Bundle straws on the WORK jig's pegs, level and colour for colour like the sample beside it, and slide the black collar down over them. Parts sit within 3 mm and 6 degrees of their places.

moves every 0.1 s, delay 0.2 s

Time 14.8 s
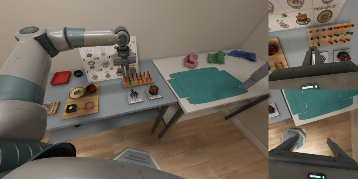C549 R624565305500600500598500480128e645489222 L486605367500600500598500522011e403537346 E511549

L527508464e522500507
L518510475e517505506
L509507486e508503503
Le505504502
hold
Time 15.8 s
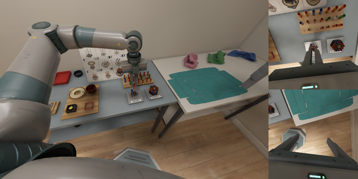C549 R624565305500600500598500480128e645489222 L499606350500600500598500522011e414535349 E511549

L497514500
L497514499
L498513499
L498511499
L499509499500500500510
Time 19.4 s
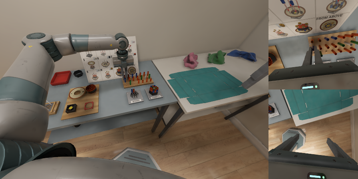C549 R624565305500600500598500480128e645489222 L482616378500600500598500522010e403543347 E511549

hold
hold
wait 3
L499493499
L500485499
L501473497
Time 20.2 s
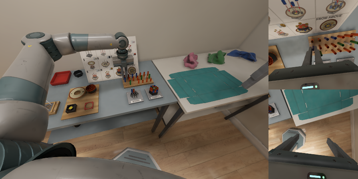C549 R624565305500600500598500480128e645489222 L482615378500600500598500522011e403542347 E511549

L504465493
L513468481
L523476468e513482502
L532487457
L535494453
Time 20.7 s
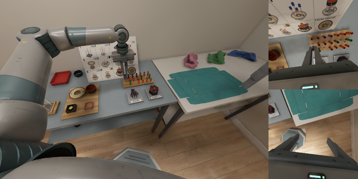C549 R624565305500600500598500480128e645489222 L484605376500600500598500522011e404537346 E511549

L534502452
L531506455
L524509465
L517509475
L509507486
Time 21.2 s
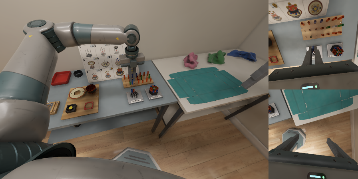C549 R624565305500600500598500480128e644489222 L498603357499600501598500522011e413533349 E511549

L503503494
hold
hold
L498503500
L498508500
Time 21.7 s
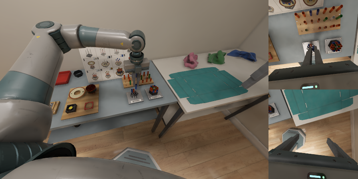C549 R624565305500600500598500480128e644489222 L502606351500600500598500522011e418534350 E511549

L497512500
L497514500
L497514499
L498513499
L498511499
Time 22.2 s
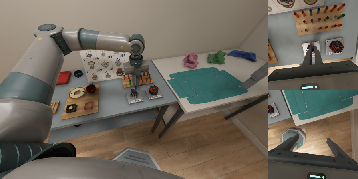C549 R624565305500600500598500480128e644489222 L502610351500600500598500522011e417537350 E511549

L499509499500500500510
L499506499500500499509
hold
hold
hold
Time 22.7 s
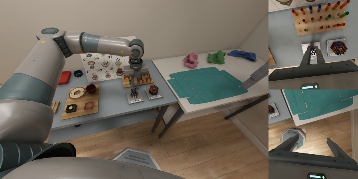C549 R624565305500600500598500480128e644489222 L502614351500600500598500522020e417540351 E511549

hold
hold
L500492503
L501486509
L505483523e510490501
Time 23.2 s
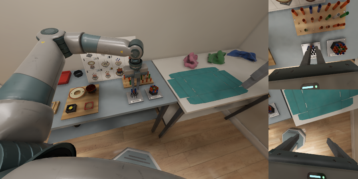C549 R624565305500600500598500480128e644489222 L502614351500600500598500522020e417540351 E511549

L509485536
L512490547
L513497549
L510508542
L507516531501500500500
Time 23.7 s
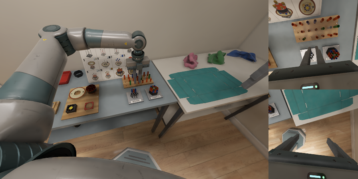C549 R624565305500600500598500480128e645489222 L505609364500600499598500522020e420538351 E511549

L504520517
L501518507
L500511502
hold
hold
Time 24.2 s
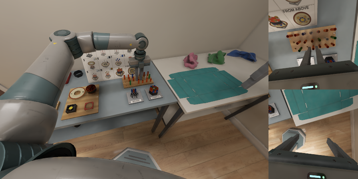C549 R624565305500600500598500480128e644489222 L508616375500600499598500522020e426542352 E511549

hold
L499499499500500500488
hold
hold
hold
hold
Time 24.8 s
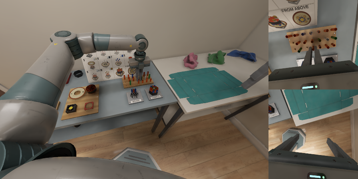C549 R624565305500600500598500480128e644489222 L508617375500600500598500522010e426543353 E511549

L499498499
L499497499500500500497
L499497499500500500505
L499497499
hold
L499498499
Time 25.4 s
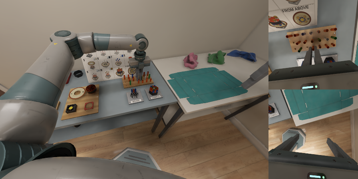C549 R624565305500600500598500480128e644489222 L508616375500600500598500522011e426543353 E511549

hold
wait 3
L499492500
L499484499
L498472497
L495466492
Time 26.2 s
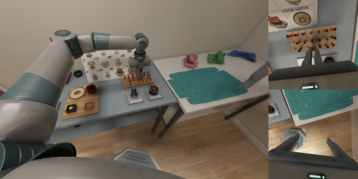C549 R624565305500600500598500480128e644489222 L508615375500600500598500522011e426542352 E511549

L489468479e487479495
L483476465
L477487454
L475495449
L475502449
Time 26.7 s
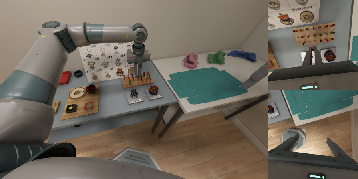C549 R624565305500600500598500480128e644489222 L505603367500600500598500522011e422535351 E511549

L477507452
L482510463
L487510474
L493507486
L497503494500500500500
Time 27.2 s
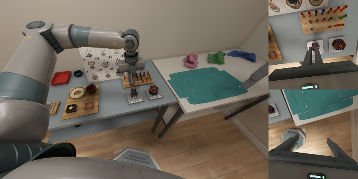C549 R624565305500600500598500480128e645489222 L496605348500600500598500522011e411534348 E511549

hold
L499499499
Le499496499
hold
hold
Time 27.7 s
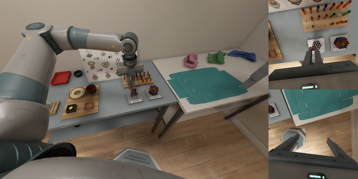C549 R624565305500600500598500480128e645489222 L494606346500600500598500522011e410535348 E511549

hold
L499504499
L499508499
L499513499
L499514500
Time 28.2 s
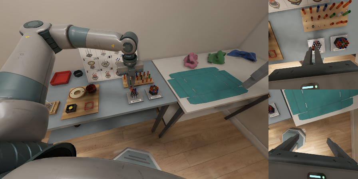C549 R624564305500600500598500480128e644489222 L494606346500600500598500522011e409534348 E511549

L499514500
L499513500
L499511500
L499509500500500500510
L499506500500500500509
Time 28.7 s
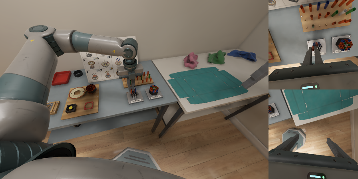C549 R624565305500600500598500480128e644489222 L494612346500600500598500522011e410537348 E511549

hold
L499500499
hold
hold
hold
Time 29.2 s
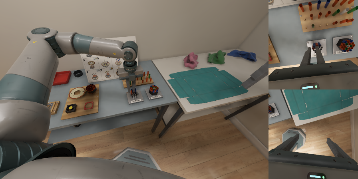C549 R624565305500600500598500480128e644489222 L495614347500600500598500522020e410539349 E511549

L499498500
L499493503
L498487509
L497484523
L495484538
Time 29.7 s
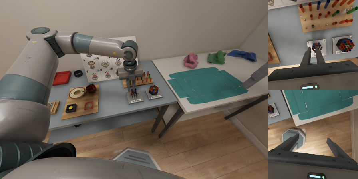C549 R624565305500600500598500480128e644489222 L494613347500600500598500522020e410539349 E511549

L494490549
L493497552e502502501
L494508544e503506502
L495516532
L497519518
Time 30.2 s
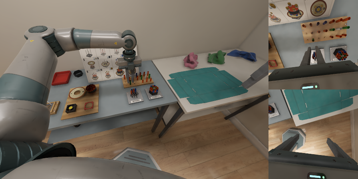C549 R624565305500600500598500480128e645489222 L493609365500600499598500522020e409538348 E511549

L498518508
L499511502
hold
hold
L499500499
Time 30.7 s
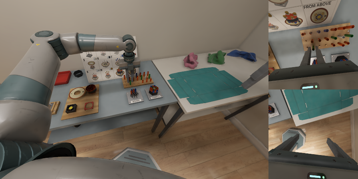C549 R624565305500600500598500480128e645489222 L492616371500600500598500522020e410542349 E511549

hold
hold
hold
L499499499500500500488
hold
hold
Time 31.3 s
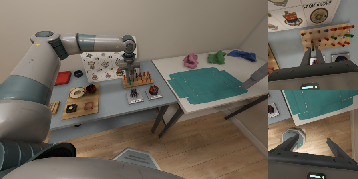C549 R624565305500600500598500480128e645489222 L492617371500600500598500522015e410542349 E511549

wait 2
L499498499500500500497
L499497499500500500505
L499496499
hold
L499497500
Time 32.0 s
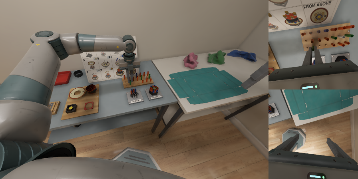C549 R624565305500600500598500480128e645489222 L492616371500600500598500522011e410542349 E511549

hold
hold
hold
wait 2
L499493499
L499485498
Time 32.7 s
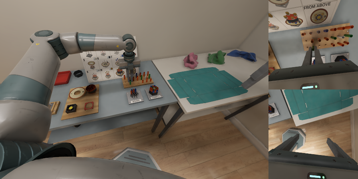C549 R624565305500600500598500480128e645489222 L492615371500600500598500522011e410541349 E511549

L500473496
L501466491
L505468476
L509476459
L512490446e505490500
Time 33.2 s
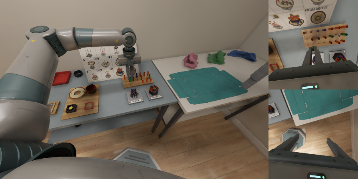C549 R624565305500600500598500480128e645489222 L493607370500600500598500522011e410538349 E511549

L512500445e507493501
L510508455
L506510468
L503507482499500499500
hold
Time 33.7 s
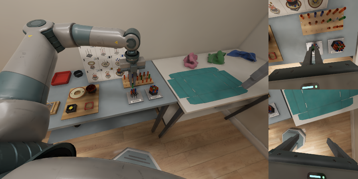C549 R624565305500600500598500480128e645489223 L497604350499600501598500522011e412533349 E511549

hold
hold
hold
L500504500
L500509500
L499513500
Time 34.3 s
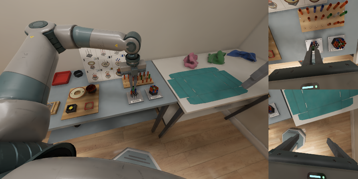C549 R624565305500600500598500480128e645489222 L498606347500600500598500522011e413534349 E511549

L498514500
L498514500
L498513500
L499512500
L499509500500500500510
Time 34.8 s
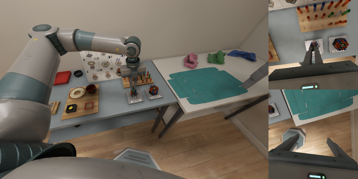C549 R624565305500600500598500480128e645489222 L498611347500600500598500522011e413537349 E511549

L499505499500500500509
L499502499
hold
hold
hold
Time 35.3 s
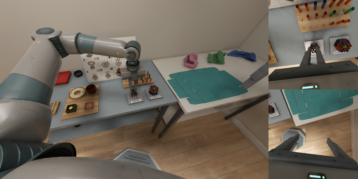C549 R624565305500600500598500480128e645489222 L498615347500600500598500522020e413540350 E511549

hold
hold
L498493503
L496487509
L493483523
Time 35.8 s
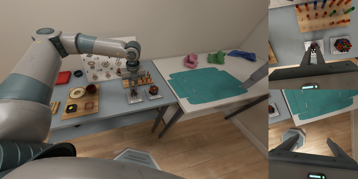C549 R624565305500600500598500480128e645489222 L498615347500600500598500522020e413540350 E511549

L490484535
L488488546e495496498
L486492551e495497498
L486498553
L486504551
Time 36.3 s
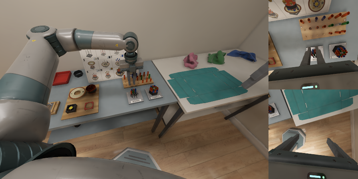C549 R624565305500600500598500480128e645489222 L495609360500600499598500522020e411538349 E511549

L488511542
L491517531
L495519517
L498517507
L499511501
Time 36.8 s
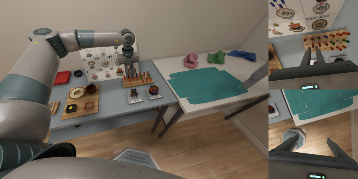C549 R624565305500600500598500480128e645489222 L491613379500600499598500522020e411540349 E511549

hold
hold
hold
L499499499500500500488
hold
hold
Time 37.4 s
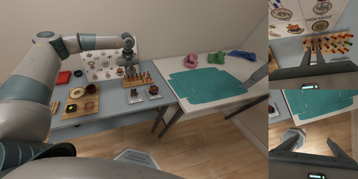C549 R624565305500600500598500480128e645489222 L490616380500600500598500522020e411543349 E511549

hold
hold
L499498499501500500497
L499497500501500500506
L499497500
L499497500
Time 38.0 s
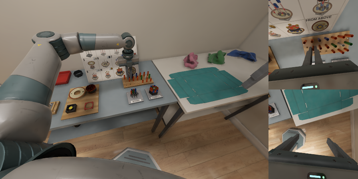C549 R624565305500600500598500480128e645489222 L490616380500600500598500522010e411542349 E511549

hold
L499498499
hold
hold
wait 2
L499492499
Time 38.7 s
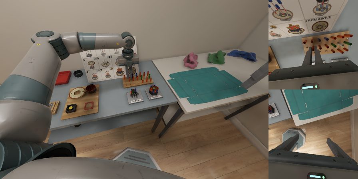C549 R624565305500600500598500480128e645489222 L490615380500600500598500522011e411542349 E511549

L499484499
L500473497
L501466492
L507468477
L512475461e502483498
L516487448499500500500e504486499
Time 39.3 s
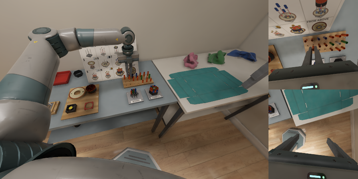C549 R624565305500600500598500480128e645489222 L491608379500600500598500522011e411538349 E511549

L518495444
L518502444
L517507447
L513509458
L509509470
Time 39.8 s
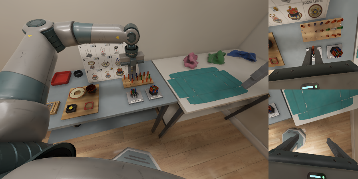C549 R624565305500600500598500480128e645489222 L497603360500600501598500522011e413533349 E511549

L504506484
hold
hold
hold
hold
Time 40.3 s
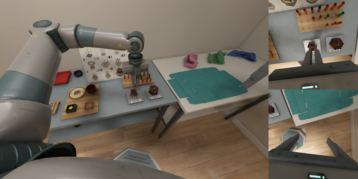C549 R624565305500600500598500480128e644489222 L501606348500600500598500522011e416534350 E511549

L499504499
L499508499
L499513499
L499514500
L498514500
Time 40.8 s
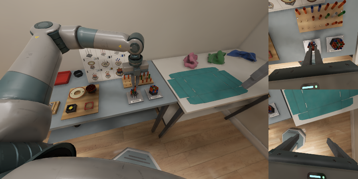C549 R624565305500600500598500480128e644489222 L501608348500600500598500522011e416535350 E511549

L498513500
L498511500
L499509499500500500510
L499505499500500500509
hold
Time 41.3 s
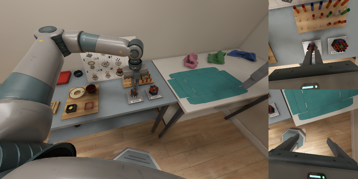C549 R624565305500600500598500480128e645489222 L501614348500600500598500522012e416538350 E511549

hold
hold
hold
L499493503
L498487509
L497483523
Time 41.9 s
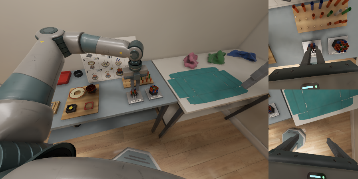C549 R624565305500600500598500480128e644489222 L501615348500600500598500522020e416539350 E511549

L496484537e499494499
L495488548e499494499
L494492553
L494498554
L494504553
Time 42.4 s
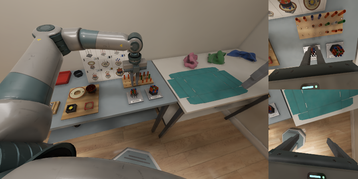C549 R624565305500600500598500480128e645489222 L500609359500600499598500522020e416537350 E511549

L495512544
L496517532
L498519518
L499517507
L499511502
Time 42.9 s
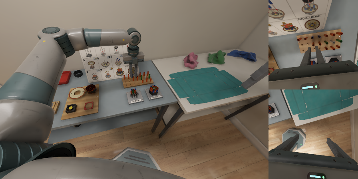C549 R624565305500600500598500480128e644489222 L498612380500600499598501522020e419540351 E511549

hold
hold
hold
L499500499501500499488
hold
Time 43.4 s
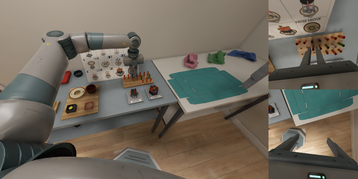C549 R624565305500600500598500480128e644489222 L498616382500600499598500522020e419542351 E511549

hold
L499499499500500500500
hold
L499498499500500500497
L499497499500500500505
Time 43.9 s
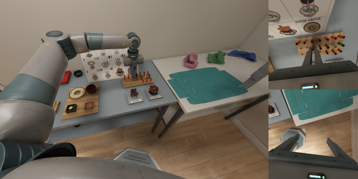C549 R624565305500600500598500480128e645489222 L498617382500600500598500522010e419543351 E511549

L499496499
hold
L499497499
hold
hold
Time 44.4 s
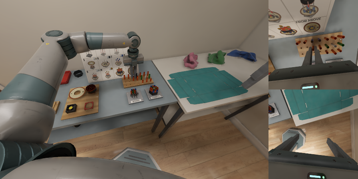C549 R624565305500600500598500480128e644489222 L498616382500600500598500522011e419542351 E511549

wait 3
L499493500
L499485499
L499473497
L500465492
L503467477
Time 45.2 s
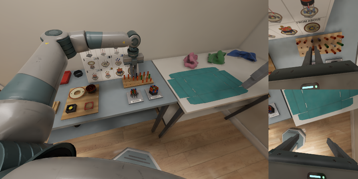C549 R624565305500600500598500480128e644489222 L498614382500600500598500522011e419541351 E511549

L506476460e498483497
L509487446e497486497
L510495442
L509502442
L508507445
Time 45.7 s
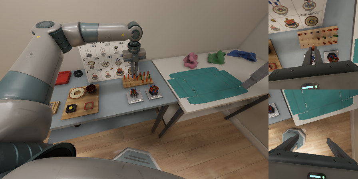C549 R624565305500600500598500480128e645489222 L500602371500600501598500522011e417534350 E511549

L507509456
L505509469
L502506483
hold
hold
